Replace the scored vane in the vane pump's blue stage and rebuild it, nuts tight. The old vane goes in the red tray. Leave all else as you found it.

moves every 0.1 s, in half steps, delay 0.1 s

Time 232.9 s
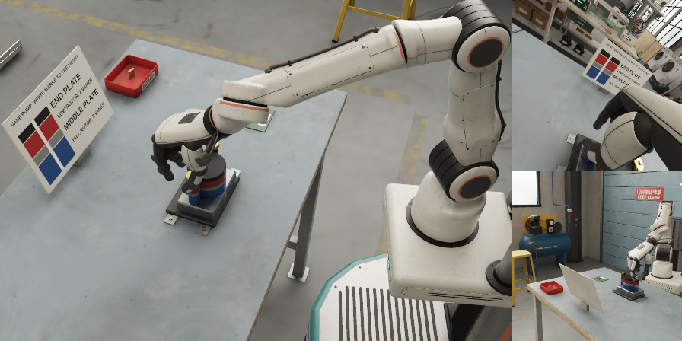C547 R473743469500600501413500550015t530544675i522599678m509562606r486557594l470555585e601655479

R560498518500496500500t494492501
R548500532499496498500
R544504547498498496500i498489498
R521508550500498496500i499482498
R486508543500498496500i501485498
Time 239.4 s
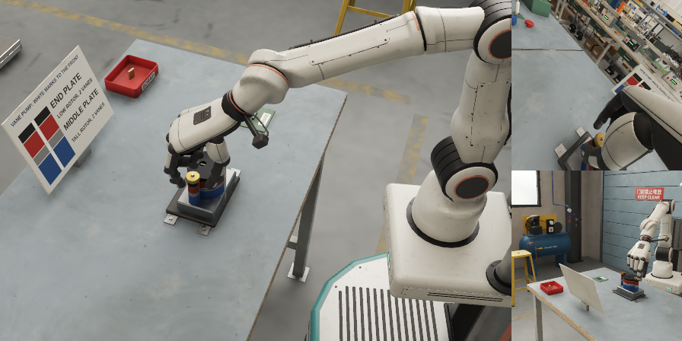C547 R481743471499600501400499495022t525537676i522600678m509562606r486557594l470555585e612653483

R526500537
R515502524501500497500t499499500i498489499
R509508511i498483498
Ri500485498
Ri500483498
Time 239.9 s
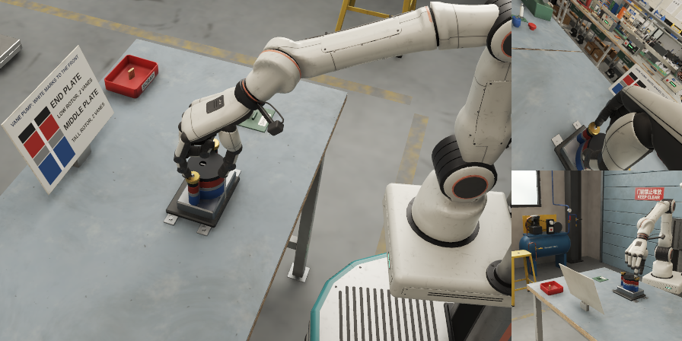C547 R484741476497600500400497493031t522533676i520609679m509562606r486557594l470555585e619652484

R507512510i501482498
R508512529501500493500i501480497
R504512546501498493500i502480497
R485512541499496494500i502479496
R462508518i501491498
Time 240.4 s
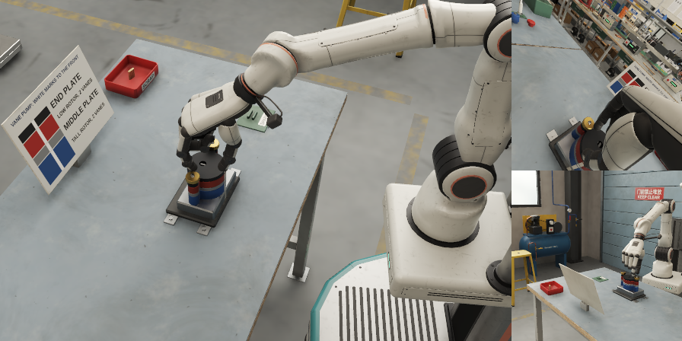C547 R484743482499600500400499492022t521533676i522591676m509562605r486557594l470555585e618652484

R460496478i499508502
R475492447502500499500i499512503
R491486458
R498482486
Ri500502500
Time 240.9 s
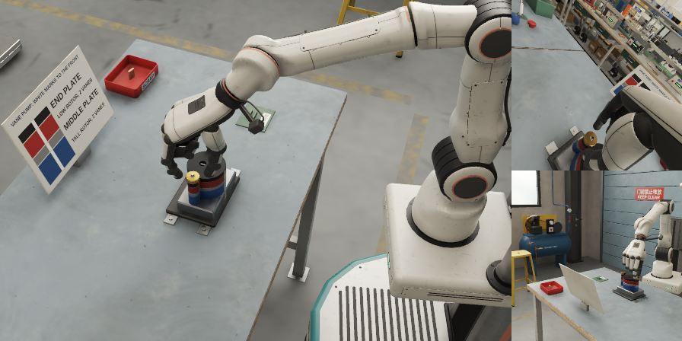C547 R477741476501600501400501491025t522533676i522598678m509562606r486557594l470555585e610653484

R503494501
hold
R503498501
hold
Rt500495501i500508501m500499505
Rt499480503i502522503m498505529
Rt500464501i508538501m497537560
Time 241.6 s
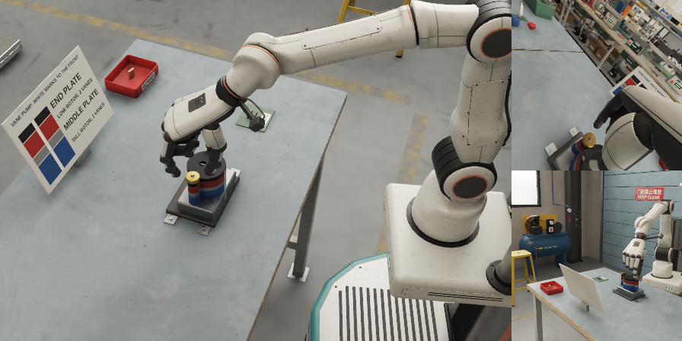C547 R477740475500600500400500491032t521530677i522605679m509561610r486557594l470555585e610653484

Rt501462498i509535498m499571561
Rt501472496i506522496m502570536
Ri505511497m502549509
Rm502522501
Rm500510500
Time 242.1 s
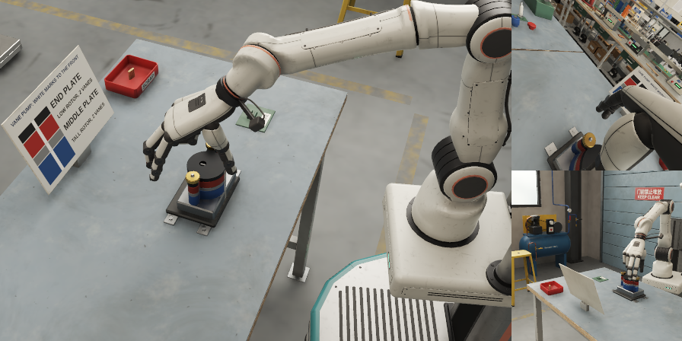C547 R477740476500600500400500491136t522485675i533648677m509644678r486557594l470555585e610653484

Rm500503500
R503500501t500509501i500492501m500495499
R503504501t500515501i500486501m500489499
R501506502t499515501i500486501m500488500
R501506502t499512500i500488500m500487500
R501506502t500513500i500488500m500487500
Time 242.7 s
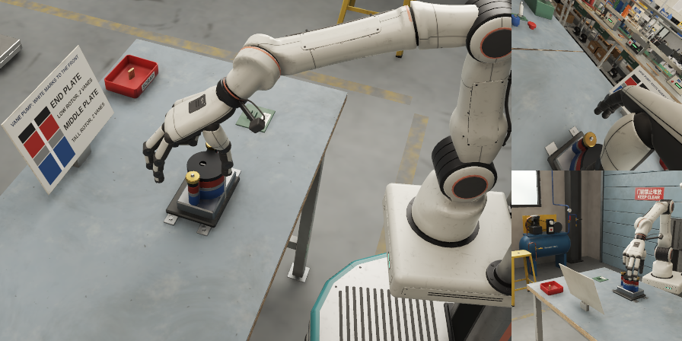C547 R477741476500600500400500491116t522499677i534635678m509639678r486557594l470555585e610653484

R503506501t500513500i500489500m500488500
R503506501t500513500i500488500m500488500
R501506502t500511500i500488500m500488500
R500506500t500510500i500488500m500488500
Rt500509500i500488500m500488500
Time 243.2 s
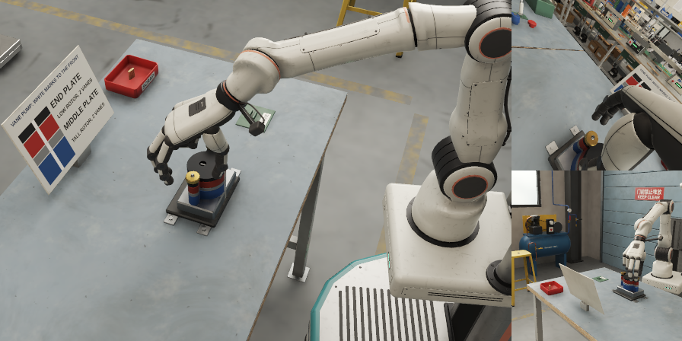C547 R477743476500600500400500491077t521518677i534615678m509618678r486557594l470555585e609653484

Rt500509500i500488500m500488500
R503498501t500509500i500494500m500488500
Rt500509500i500493500m500488500
Rt500510500i500489500m500488500
Rt500510500i500487500m500488500
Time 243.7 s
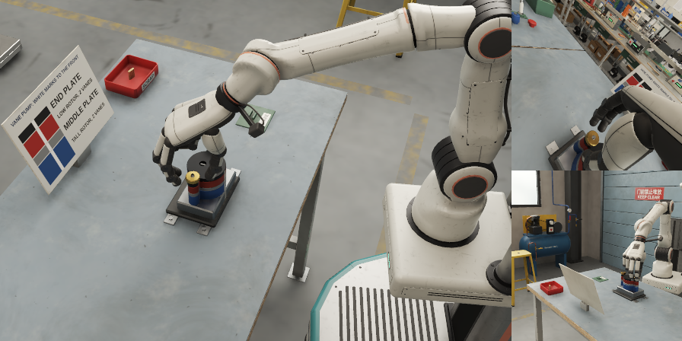C547 R477744476500600500400500491045t521533677i534600678m509598678r486557594l470555585e609653484

Rt500511500i500487500m500488500
Rt500511500i500494500m500495500
Rt500505499i499497499m500498499
Rt502516495i498491497m500492496r500500497l500501498
Rt503529489i497484494m499484493r500500496l501500496
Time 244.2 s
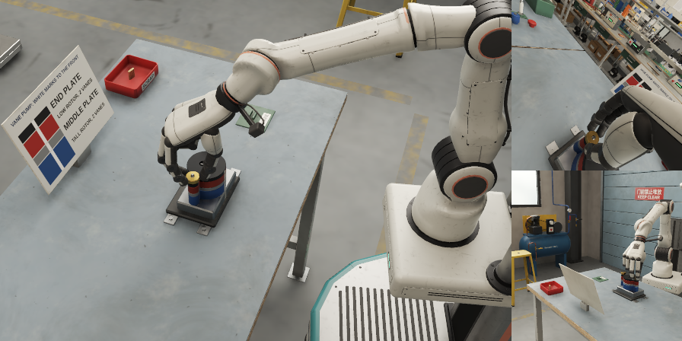C547 R477744476500600500400500491021t521544677i534587679m509587678r486557594l470555585e609653484

Rt504536485i497480492m499481491r500500496l501501496
Rt503534486i497482493m499483492r500500496l501501496
Rt503535486i497480493m500481492r500500496l501501496
Rt503537486i496480493r500500496
Rr500501496l500501497
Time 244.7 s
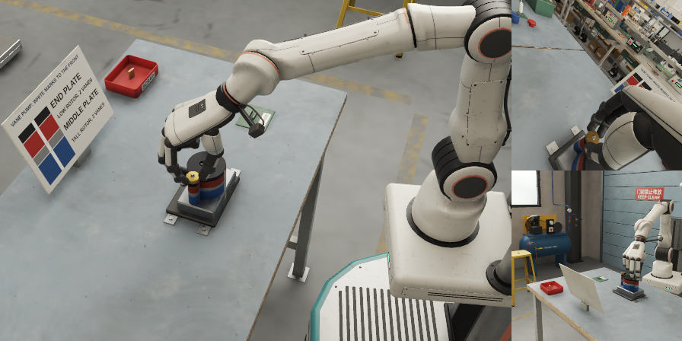C547 R477744476500600500400500491018t522545676i535584678m509585678r486557587l470557578e609653484

Rt503538485m498481491r500501496l500501497
hold
R503498501500514500500r499501497l500501497
R503500501500532500500
R503500501500540500500r499502498l500501498
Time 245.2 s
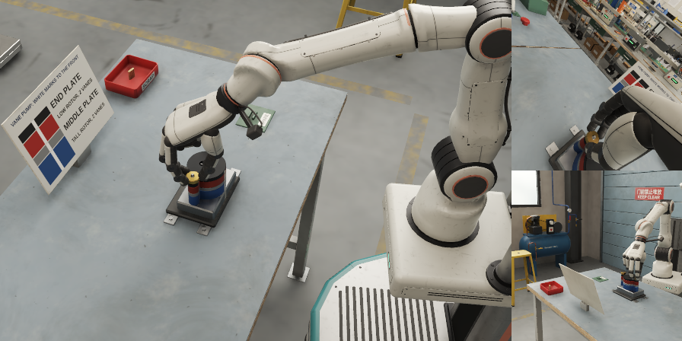C547 R477744476500600500400500499017t521546676i534584678m507583677r486558582l469558573e610653484

R503500501500542500500
R501500502502542499500
R501500502502544499500t509537486r500502499
R502500504500544500500
R502500504500544500500
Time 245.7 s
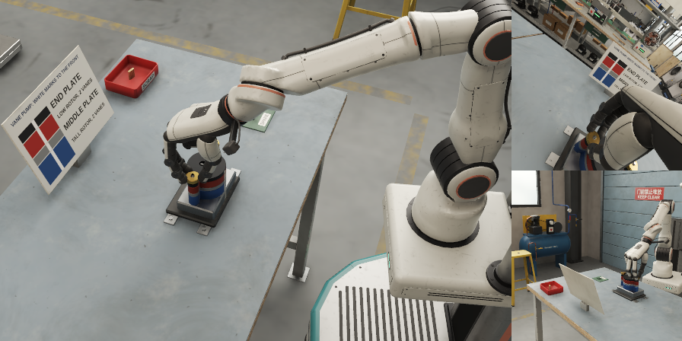C547 R477744475499600500407500538016t517546676i535583678m507584677r486560580l469559572e609653482

R502500504501544497500
R503500503501544497500t511537485
R503500503502530499500
hold
Rt513537486i495482493
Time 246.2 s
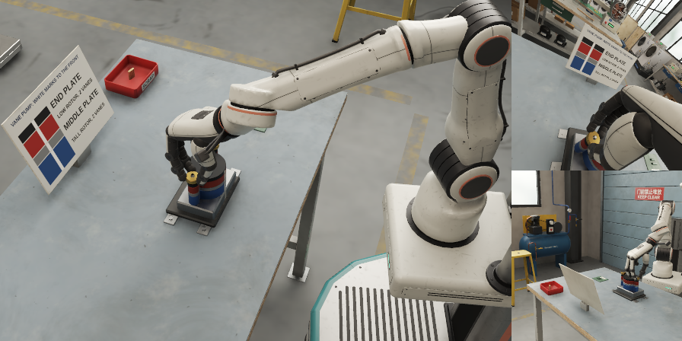C547 R477744475499600500425499566015t516547675i535582678m507584677r486561580l469559572e604654480

hold
R502500506499502498500t514537485i495481492
R504500505499512498500
R503500503499526498500
R503500503499534498500t515537485
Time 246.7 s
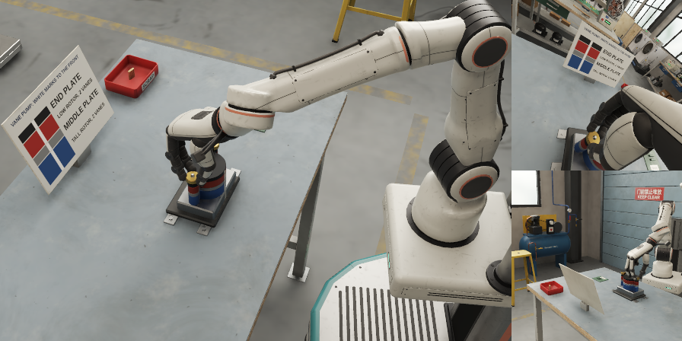C547 R476744475500600500428499570015t517546676i534583678m507584677r486561580l469559572e603654479

R503500503499536498500
R503500503500526500500
hold
hold
R503498503500500500500
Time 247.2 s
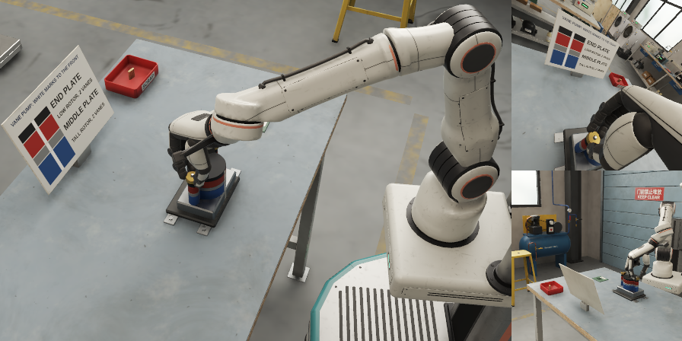C547 R476744475499600501444499583016t518546676i534582678m507584677r486561580l469559572e597656477

hold
Rt515538484
hold
Rt515536486i496482493
Rt507518495i498491497m500491496
Rt499500500i499500500m500499500
Rt499499500i499501500m500501500
Rt500499500i500502500m500501500
Rt501499500i500502500m500502500
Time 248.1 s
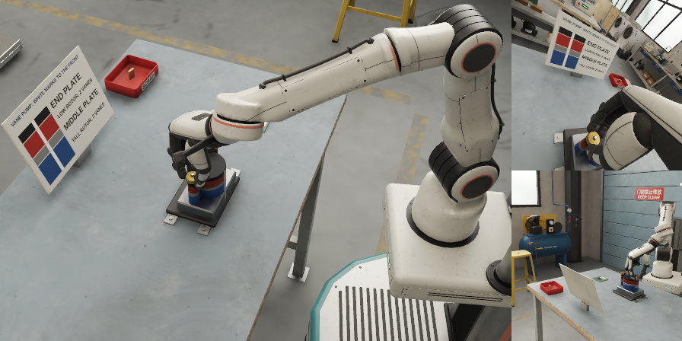C547 R476744475499600501444499583020t517543676i534584678m507585678r486561580l469559572e597656477

Rt501498500i500503500m500503500r501500500l499500500
Rt502492500i500511500m500509500r501498505l499499502
Rt503489500i500516499m501512500r500498505l501497508
Rt502493500i499511500r499496506l501498505
Rt502498500i499504500r499498507l502497505
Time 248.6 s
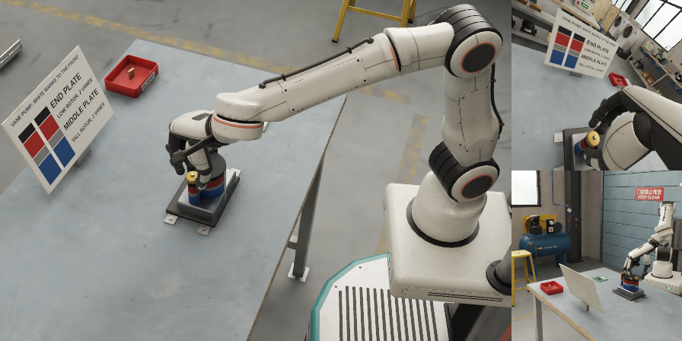C547 R476744475499600501444499583043t520534676i535599678m508597678r486559585l469557577e597656477

Rr500499506l501498504
Ri500499500r500501505
R503484501499500498500r500500503l501500503
R503464503r500500502
R505456507l500501502
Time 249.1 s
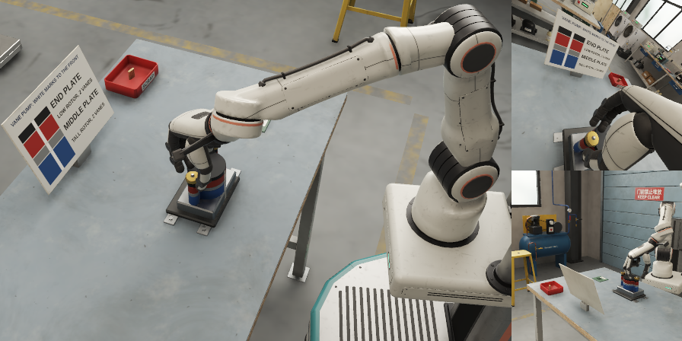C547 R477742475500600500444500583045t521533676i534600678m508599678r486557593l470554583e597656477

R507466510500496500500r500500501
R506478515500486500500
R507486517500474500500
R508490518498466501500
R509494522498464501500
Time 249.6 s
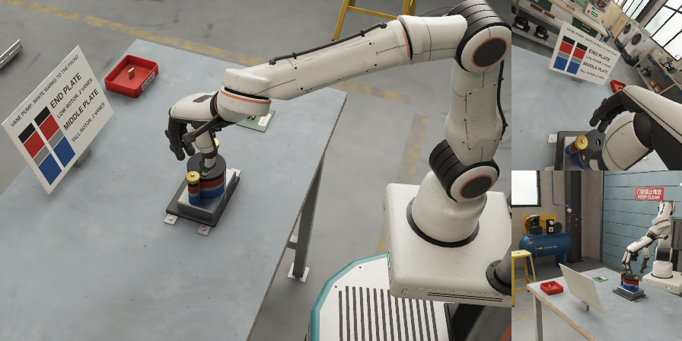C547 R478735478500600500433500574045t521533676i534600678m508599678r486557594l470555584e602655479

R509496527500462500500
R511498526501462502500
R511498526499462503500
R511498526499464503500
R509498527500462500500
